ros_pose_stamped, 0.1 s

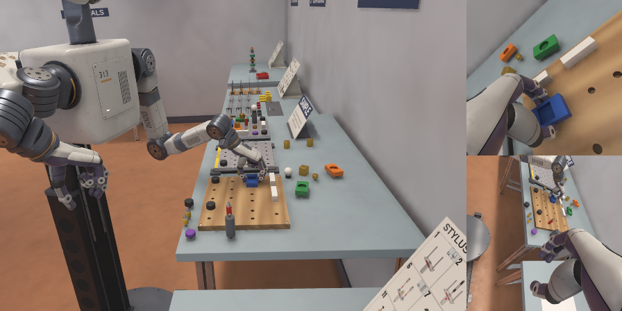R 295 -381 254, 0 1 -100, 26 97 0, 39, tips 15 20 124, 24 74 126, 6 74 125, -10 40 66, -22 39 59. L 470 219 17, 0 0 -100, -96 -27 0, 35, tips 15 -23 124, 24 -72 125, 7 -73 125, -10 -40 58, -21 -40 53. Base. Camera 792 -872 589, -31 87 -39, 95 31 -5
right_pose: {position: {x: 0.2948, y: -0.3813, z: 0.2545}, orientation: {x: -0.129, y: -0.992, z: -0.002, w: 0.001}}
right_gripper: {position: 0.0395}
right_thumb: {thumb_x: 0.0152, thumb_y: 0.0196, thumb_z: 0.1242}
right_index: {index_x: 0.0240, index_y: 0.0741, index_z: 0.1256}
right_middle: {middle_x: 0.0065, middle_y: 0.0739, middle_z: 0.1250}
right_ring: {ring_x: -0.0100, ring_y: 0.0402, ring_z: 0.0661}
right_little: {little_x: -0.0216, little_y: 0.0395, little_z: 0.0594}
left_pose: {position: {x: 0.4696, y: 0.2194, z: 0.0165}, orientation: {x: -0.798, y: 0.602, z: -0.002, w: 0.001}}
left_gripper: {position: 0.0348}
left_thumb: {thumb_x: 0.0151, thumb_y: -0.0228, thumb_z: 0.1241}
left_index: {index_x: 0.0236, index_y: -0.0724, index_z: 0.1253}
left_middle: {middle_x: 0.0067, middle_y: -0.0727, middle_z: 0.1248}
left_ring: {ring_x: -0.0096, ring_y: -0.0402, ring_z: 0.0583}
left_little: {little_x: -0.0212, little_y: -0.0396, little_z: 0.0528}
base: {forward: 0.0000, left: 0.0000, turn_left: 0.000}

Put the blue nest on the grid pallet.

right_thumb: {thumb_x: 0.0153, thumb_y: 0.0195, thumb_z: 0.1242}
right_index: {index_x: 0.0233, index_y: 0.0741, index_z: 0.1257}
right_middle: {middle_x: 0.0066, middle_y: 0.0745, middle_z: 0.1249}
right_ring: {ring_x: -0.0101, ring_y: 0.0402, ring_z: 0.0662}
right_little: {little_x: -0.0214, little_y: 0.0397, little_z: 0.0591}
left_pose: {position: {x: 0.4696, y: 0.2194, z: 0.0305}, orientation: {x: -0.798, y: 0.602, z: -0.001, w: 0.001}}
left_gripper: {position: 0.0200}
left_thumb: {thumb_x: 0.0161, thumb_y: -0.0414, thumb_z: 0.1198}
left_index: {index_x: 0.0225, index_y: -0.0619, index_z: 0.1228}
left_middle: {middle_x: 0.0064, middle_y: -0.0632, middle_z: 0.1220}
left_ring: {ring_x: -0.0096, ring_y: -0.0410, ring_z: 0.0575}
left_little: {little_x: -0.0211, little_y: -0.0404, little_z: 0.0519}
